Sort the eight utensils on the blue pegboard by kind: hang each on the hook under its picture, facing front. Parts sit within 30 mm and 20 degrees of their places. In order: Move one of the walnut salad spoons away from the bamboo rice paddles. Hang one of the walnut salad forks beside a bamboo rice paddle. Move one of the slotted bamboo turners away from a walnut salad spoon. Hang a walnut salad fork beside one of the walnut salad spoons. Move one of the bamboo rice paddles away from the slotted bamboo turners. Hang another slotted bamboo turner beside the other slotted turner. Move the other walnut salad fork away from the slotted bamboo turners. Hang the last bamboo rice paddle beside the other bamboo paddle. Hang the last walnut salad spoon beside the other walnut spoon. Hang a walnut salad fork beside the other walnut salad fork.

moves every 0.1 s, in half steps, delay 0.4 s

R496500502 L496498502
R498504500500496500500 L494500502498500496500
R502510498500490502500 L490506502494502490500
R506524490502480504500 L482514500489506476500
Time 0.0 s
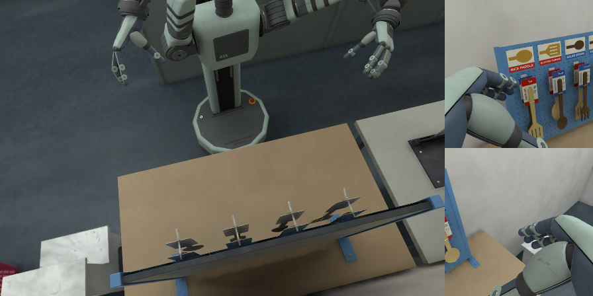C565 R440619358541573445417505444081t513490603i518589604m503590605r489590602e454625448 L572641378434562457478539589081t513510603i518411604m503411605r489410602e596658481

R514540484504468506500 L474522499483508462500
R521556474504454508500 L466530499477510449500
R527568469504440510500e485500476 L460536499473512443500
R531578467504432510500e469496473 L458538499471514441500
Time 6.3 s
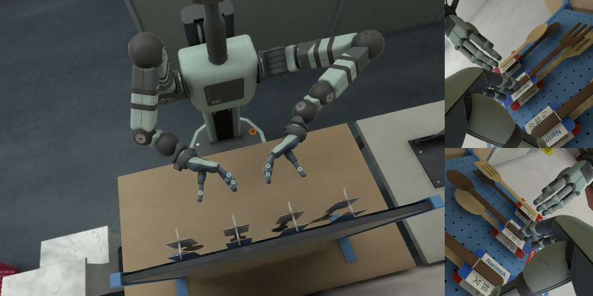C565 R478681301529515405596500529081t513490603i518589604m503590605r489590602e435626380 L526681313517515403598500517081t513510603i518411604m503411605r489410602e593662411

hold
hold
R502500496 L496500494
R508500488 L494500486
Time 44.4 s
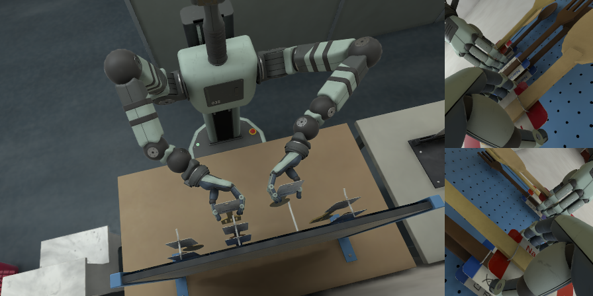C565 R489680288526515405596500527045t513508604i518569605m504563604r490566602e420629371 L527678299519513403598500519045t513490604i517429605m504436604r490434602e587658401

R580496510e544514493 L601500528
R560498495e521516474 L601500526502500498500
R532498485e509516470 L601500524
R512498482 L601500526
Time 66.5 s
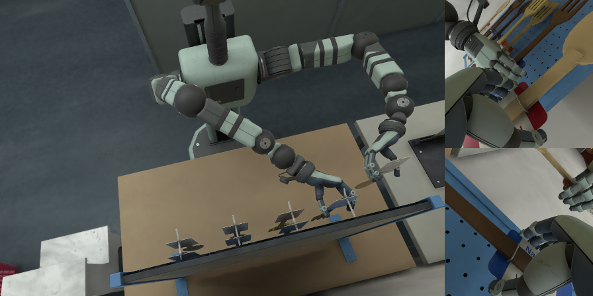C565 R558683291527513405596500527046t513507604i518569605m503562605r489565601e460649358 L592679313520514403598498520044t513489604i518429605m504436604r489434601e602682432

R479486544 L488498500
R469492545 L476498497t501487499m499502499
R449496533 L456498493
R430496514e444476499 L436498487
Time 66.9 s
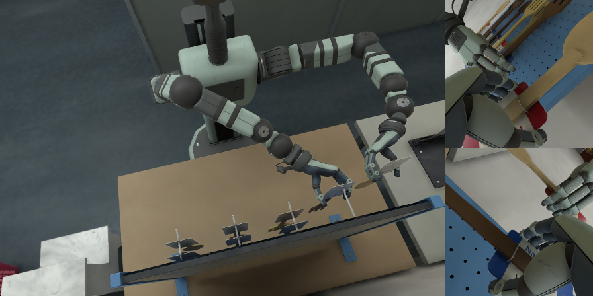C565 R556680299527513405596500527046t513507604i518569605m503562604r489565601e458644361 L592679313520514403598498520044t513489604i518429605m504436604r489434601e602682431

R410498496 L414498480500502502500
R396500482 L399498476e495478468
R391502476 L393498476
R391502476 L399500476500500502500
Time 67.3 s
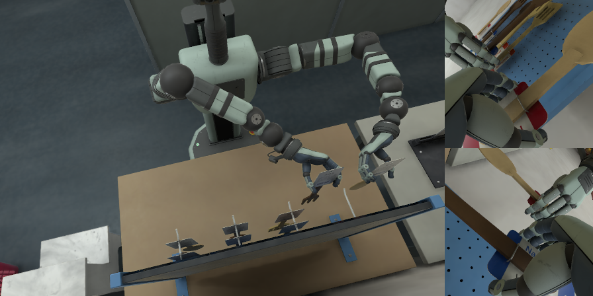C565 R549679306527513405596500527046t513507604i518569605m503562604r489565601e453638366 L587679311520514403598498520044t513489604i518429605m504436604r489434601e601681431

R391500476 L417498474
R391500476 L439498471
R391502476e398514490 L465500473
R391502476 L487498478
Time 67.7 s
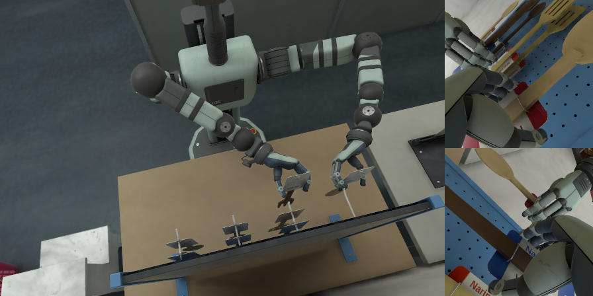C565 R528679302527513405596500527046t513507604i518569605m503562604r489565601e436634364 L567679306519515403598499519044t513489604i518429605m503436604r489434601e600676425

R391502476
R390500478500500498500 L500498498
R390500478
R388502477
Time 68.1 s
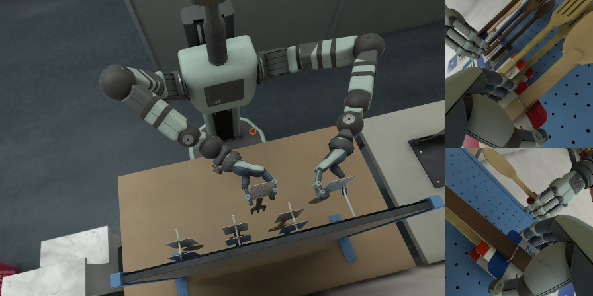C565 R506679297527513405596500527046t513507604i518569605m503562604r489565601e416634363 L556679300519515403598500519044t513489604i518429605m503436604r489434601e597670416

R391502476 L498498502
R391502476
R391500476
R392500478e431548530
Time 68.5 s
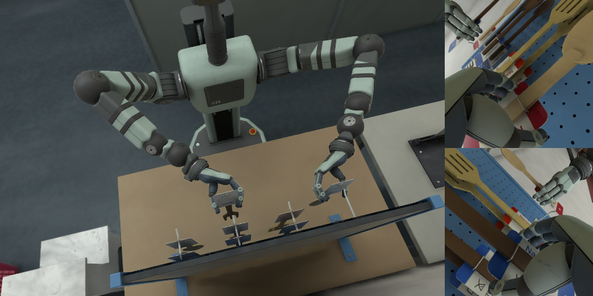C565 R483680292527513405596499527046t513507604i518569605m503562604r489565601e395640365 L556679299519515403598500519044t513489604i518429605m503436604r489434601e597669415

R402500480
R412502480e444560521
R414500480e430604512 Lt499487499i499508500m500502500
R402500478502500500500e428634510
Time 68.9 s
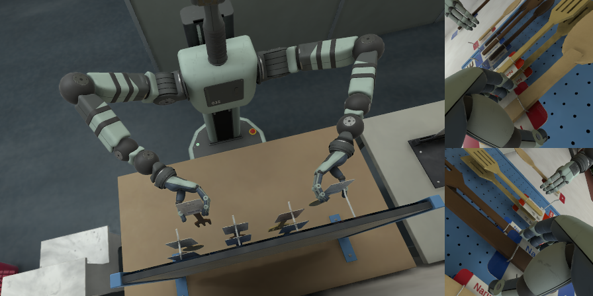C565 R460680286527513405596499527046t513507604i518569605m503562604r489565601e378648371 L556679299519515403598500519044t513489604i518429605m503436604r489434601e597669415

R392500478e448622511
R394502478e472592505
R411500476500500500500e486554504
R431500472e498518496
